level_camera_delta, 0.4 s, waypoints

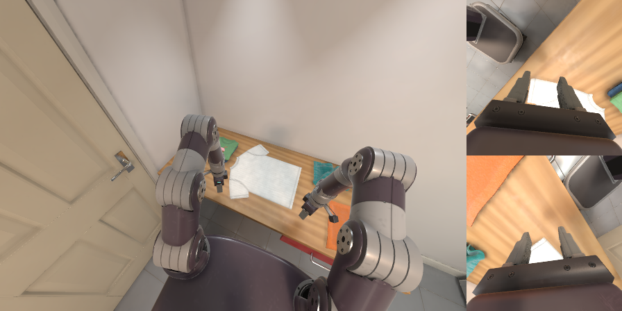R 356 747 299, 0 100 -1, -82 0 -57, 55. L -77 753 453, -1 100 -1, -14 1 99, 55. Base. Head 20 48. Camera 1665, 0 74 67, 100 0 0

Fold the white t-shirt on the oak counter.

R477524541500470500491 L535521495500534499491
